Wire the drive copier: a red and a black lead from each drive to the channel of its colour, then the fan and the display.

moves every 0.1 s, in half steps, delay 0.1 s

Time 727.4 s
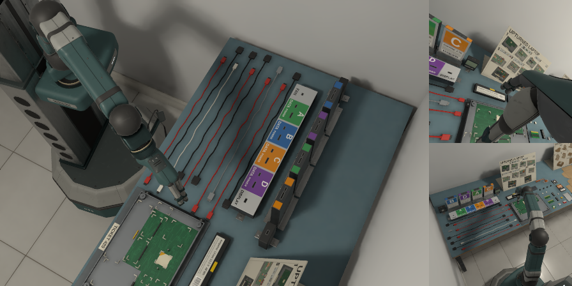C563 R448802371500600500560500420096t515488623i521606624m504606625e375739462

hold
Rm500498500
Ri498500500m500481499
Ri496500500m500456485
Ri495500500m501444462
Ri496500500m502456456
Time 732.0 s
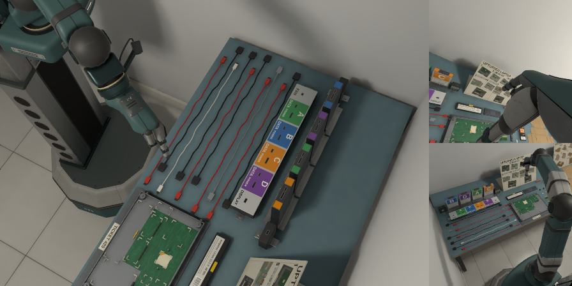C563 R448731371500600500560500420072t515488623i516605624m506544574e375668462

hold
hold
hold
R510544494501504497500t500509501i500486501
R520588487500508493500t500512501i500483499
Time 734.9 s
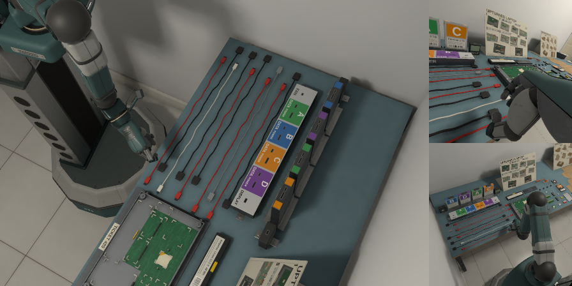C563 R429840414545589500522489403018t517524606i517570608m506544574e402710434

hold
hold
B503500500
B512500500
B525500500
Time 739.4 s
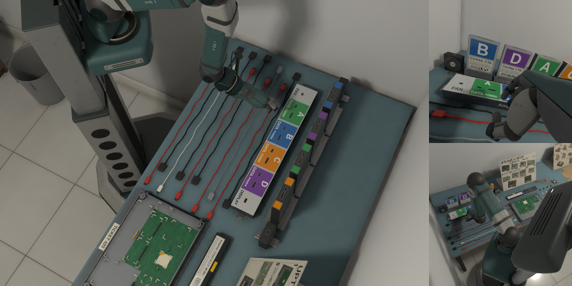C563 R517840453538589524569489428018t517524606i517570608m506544574e483710456

hold
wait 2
R490504496510510502500
R480508493520520505500
R476508491524524505500
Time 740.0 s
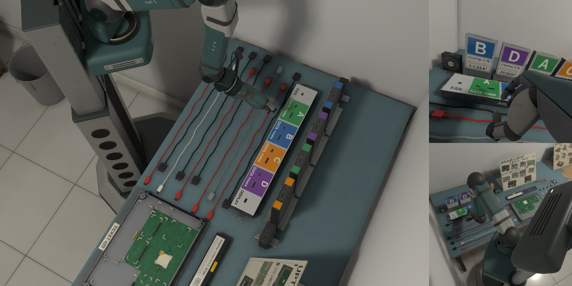C563 R515841453538588527564496423018t517524606i517570608m506544574e483709455

R476508491524526505500
R474508491524526507500
R474508491524526507500
R474508493522526507500
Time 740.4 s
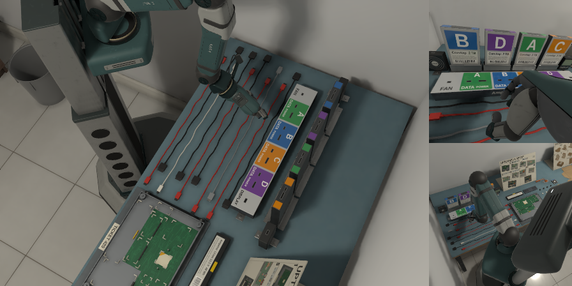C563 R510842451541584535548513413018t517524606i517570608m506544574e481708453

R476508493520524505500
R484504495512516505500
R494502498504506502500
R500500498
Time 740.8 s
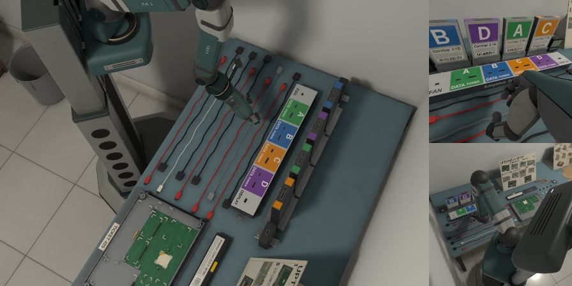C563 R507843451543582538537523410018t517524606i517570608m506544574e480708452

hold
R500500500500500500500
R500500500
R488496489496498500500
R469486471488498499500
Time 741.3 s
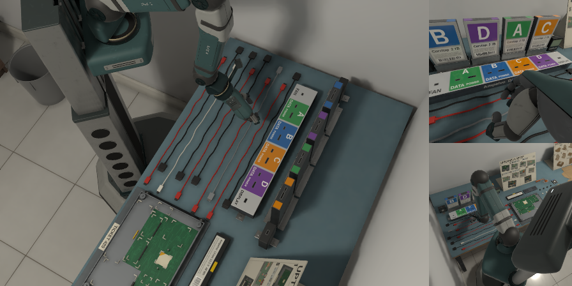C563 R506843450543582538537523410018t517524606i517570608m506544574e480708451

R454480456482498497500
R448478454478498497500
R459482466482498499500
R481492483
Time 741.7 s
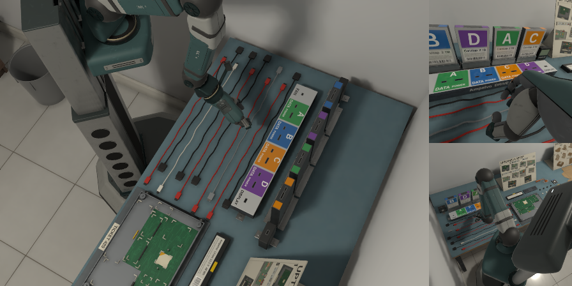C563 R497839442543586528539510408018t517524606i517570608m506544574e475707443

hold
hold
R498500500
B500500503
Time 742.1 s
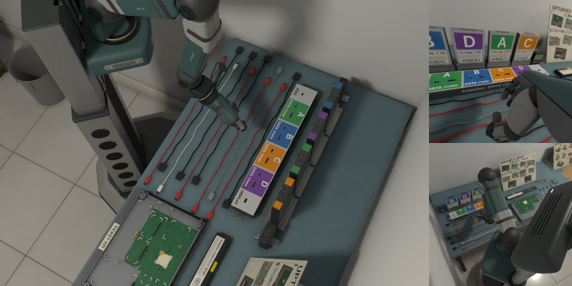C563 R496839440543586526539508408018t517524606i517570608m506544574e475707442

B500500512
B499500525
R502500502 B499500538
B499500550
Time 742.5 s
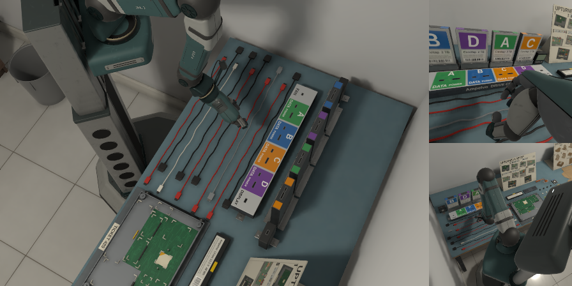C563 R497839445542586528543508410018t517524606i517570608m506544574e477707448

B498500560
B498500567
B498500573
B498500576
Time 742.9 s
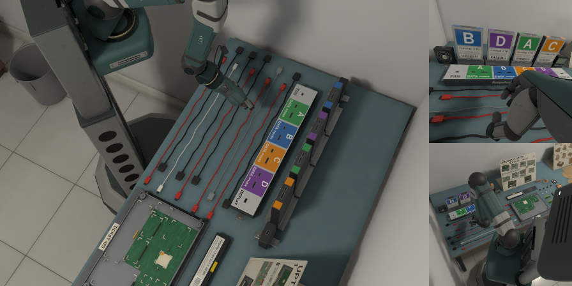C563 R501839464536586536559508420018t517524606i517570608m506544574e481707464

R499500502 B498500578
B498500576
B498500573
B498500566
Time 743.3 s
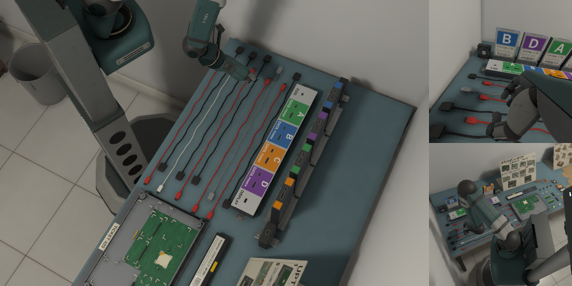C563 R500839489527586543576508435018t517524606i517570608m506544574e481707483

B498500558
B498500548
B499500537
R501500498 B499500524
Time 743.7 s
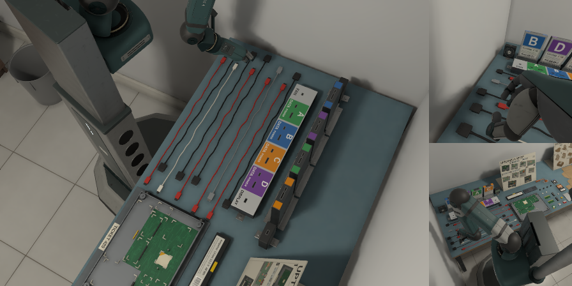C563 R496839505520586547585508448018t517524606i517570608m506544574e478707496

B500500511
R501500498
hold
hold
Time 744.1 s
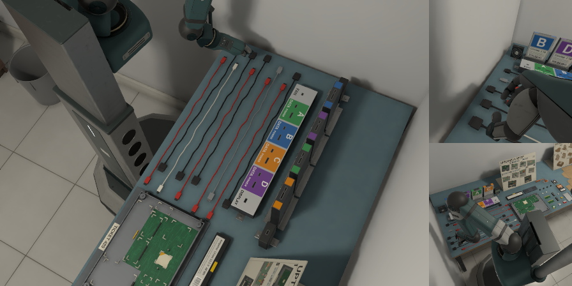C563 R496839508518586547587508451018t517524606i517570608m506544574e478707497

hold
R536516491497500497500
R572532482492498494500
R581536479491498495500
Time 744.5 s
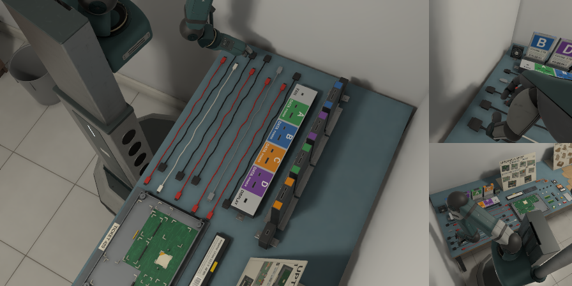C563 R501841507520587546587506451018t517524606i517570608m506544574e480710496

R571530478491498495500
R555522481
R543516484495500496500
R523510488
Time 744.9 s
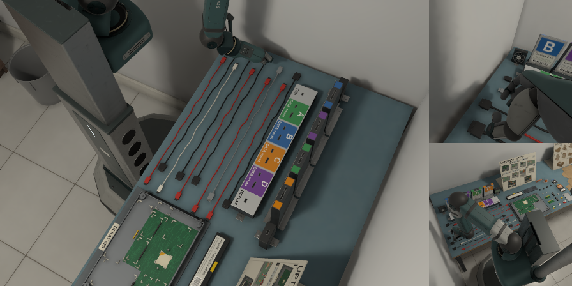C563 R515847503522588542588501452018t517524606i517570608m506544574e482714493

R508502496
R500498500
hold
R502504501
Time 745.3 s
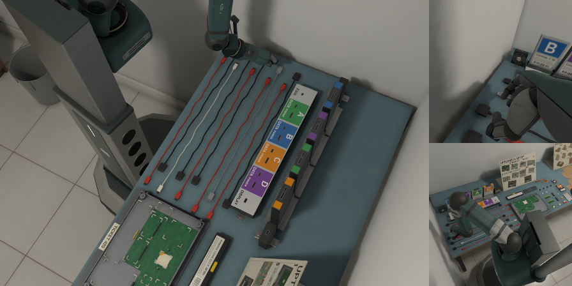C563 R517848502522589541588500452018t517524606i517570608m506544574e482715492

R510528513503500497500
R515550526505498497500
R517552527505498497500
R512540520504500498500
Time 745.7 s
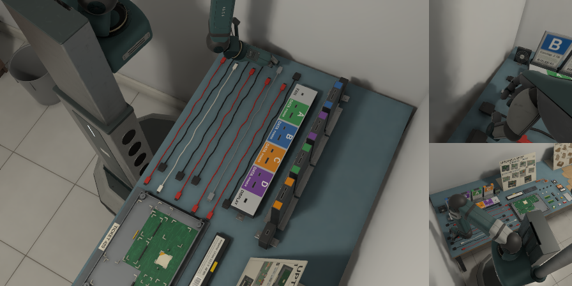C563 R519855506523587543588500452018t517524606i517570608m506544574e485724495

R505522510
R500514503501500498500t500505501i501495500
Ri500495500
Ri500495500
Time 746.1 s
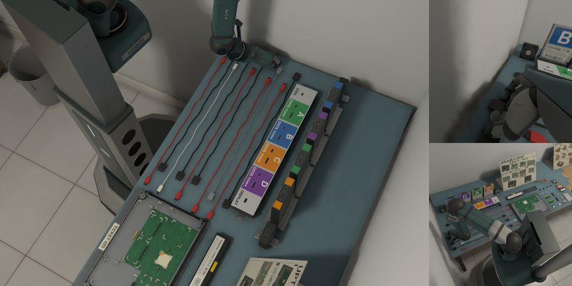C563 R520857509524586545588501452015t520526606i518568608m506544574e485726497

Ri500495500
Rt497502500i501495500
Rt497503500i501495500
R500510494t497500499i501498499
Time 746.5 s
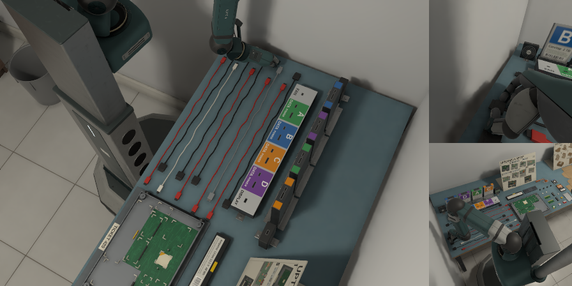C563 R520858509524586545588501452010t521528607i518563608m506544574e485726497

Rt497505498i501495497m500500498
Rt497509496i501491495m500500497
Rt498511496i502490495m500500497
Rm500500497
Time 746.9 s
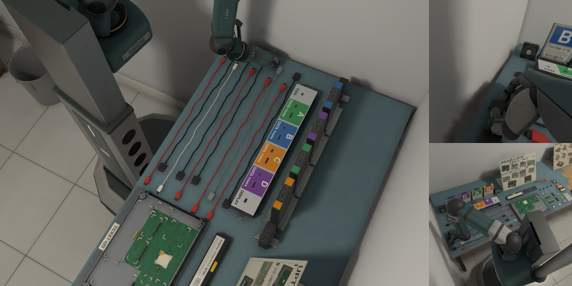C563 R520858509524586545588501452009t521529607i518562608m506544572e485726497

Rm500500497
Rt497510495i501489494m500500497
Rm500500497
hold
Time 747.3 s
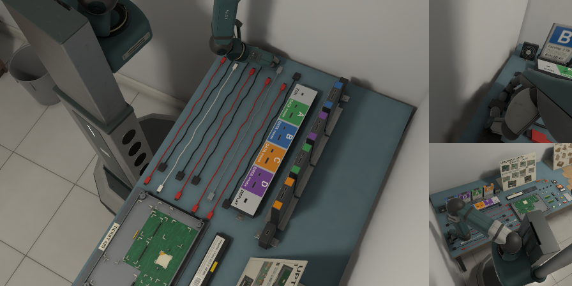C563 R520858509524586545588500452009t522529607i519562608m506544569e485726496

R498508496m500500497
hold
Rm500500497
hold
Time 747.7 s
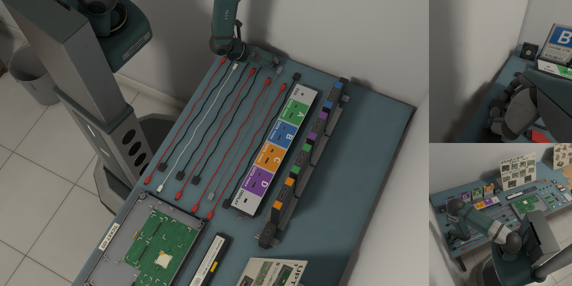C563 R520858508524586545588500452009t522529607i518562608m506544565e485726496

hold
R498500496m500501498
R498496496
R505494494498500499500
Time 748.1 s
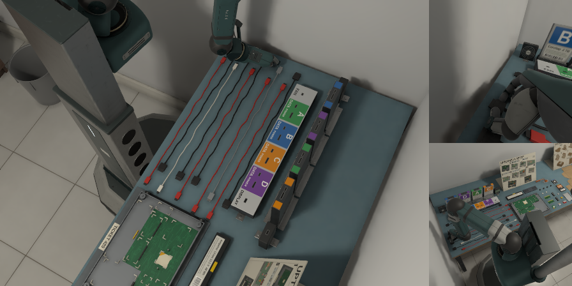C563 R520858508524586545588500452009t521529607i518562608m506545563e485726496

R511496493
R514496493t498507496i501492497
R514498493t498503497i501495498
R509504495500500500500
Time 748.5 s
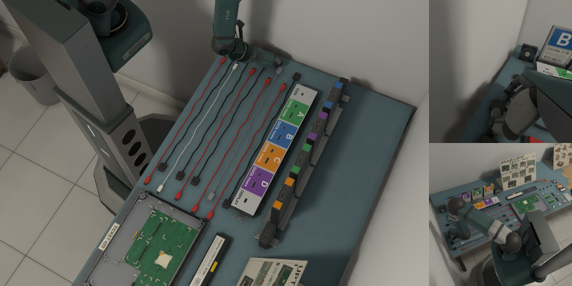C563 R523857507525586544588499452009t519529607i518563608m506545563e485725495

R503508497500500500500
hold
R500504500t500504498i501493497
R500504500t500505498i501492496
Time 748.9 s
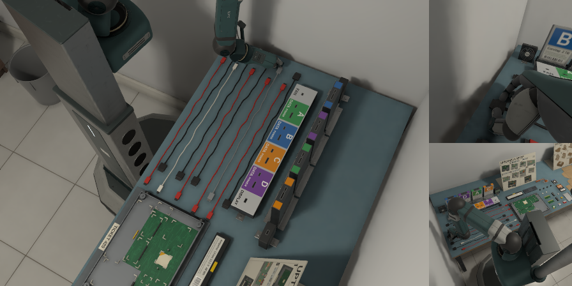C563 R523858506525587544588499452009t519530606i518563608m506545563e485726495

Rt500506497i502491495
Rt500508496i502490495
Rt500509496i502489495
Rt499505498i500494498
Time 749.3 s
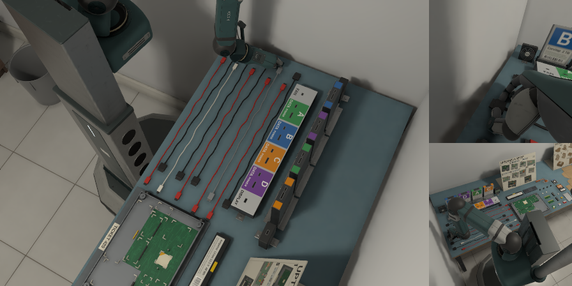C563 R523858506525587544588499452009t520530606i518563608m506545563e485726495

Rt499500500i499500500
Rt500498500i500502500
Rt500495502i500504500
Rt499493501i499507500m500499503
R500502500500500500500t498494500i499507499m500499507
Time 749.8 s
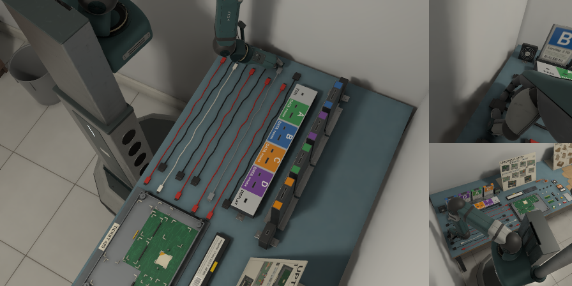C563 R523858506525587544588499452015t520526608i518567608m506545563e485726495

Rt497497499i499506499m500498508
Rm500499507
R498500499i500501500m500500505
Rt498503499i500497500
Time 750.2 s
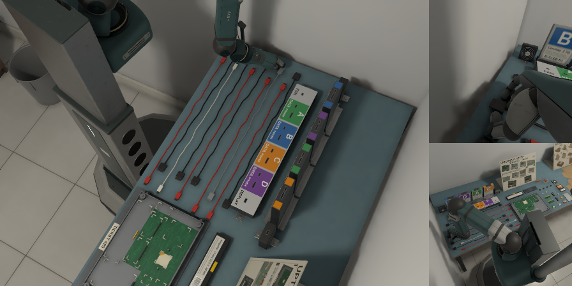C563 R523858506525587544588499452020t518523606i517572607m506543572e485726495

Rt499507498i501492498m500501499
Rt501512496i502489496m500500497
Rt500499501i500501501m500500502
Rm500500502
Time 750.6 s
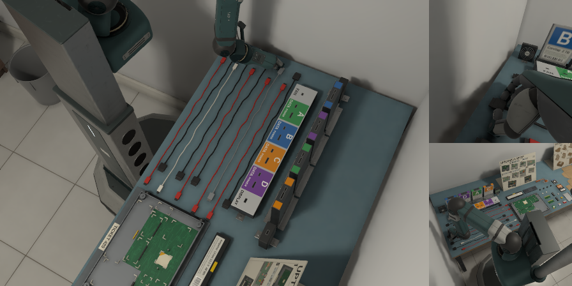C563 R523858506525587544588499452010t517529605i518565605m506543571e485726495

Rt500493502i499506503m500500503
hold
Ri500501500
R498490496
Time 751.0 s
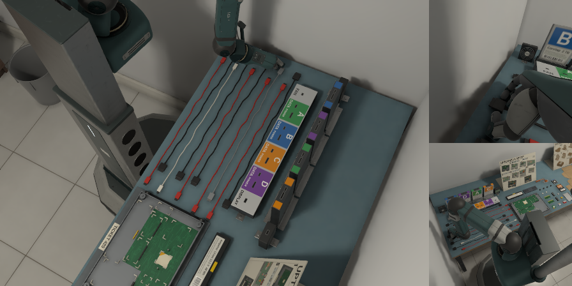C563 R523858506525587544588499452018t517523606i517570608m506543574e485726495

R493472486498502499500
R490460481497502500500i500499500
R490460481497502500500t500501500
R490468484
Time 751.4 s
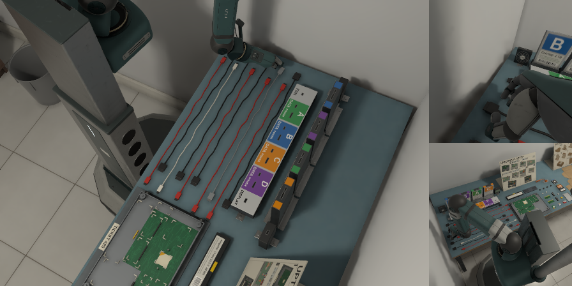C563 R521851503525587542587499451019t517523607i517570608m506543574e483719492

R493476486500502500500
R495484491
R498492496500500500500
hold
